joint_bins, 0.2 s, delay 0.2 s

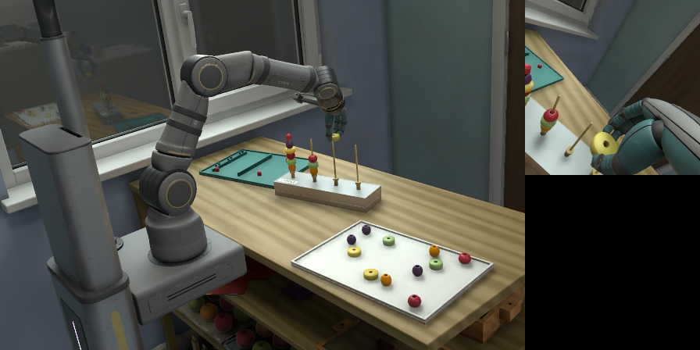R joints 0 23 -11 88 45 45 -48, 582 11 218, -2 21 -98, 96 29 4, 26, tips 13 19 104, 20 57 105, 6 57 105. Torso joints 528. Base. Camera -477 -1148 746, 53 76 -37, 79 -61 -12

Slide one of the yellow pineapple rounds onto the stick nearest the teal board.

117 133 132 125 123 119 139 35 128 128 128 128 128 128 128 128 128 128 128 128 128
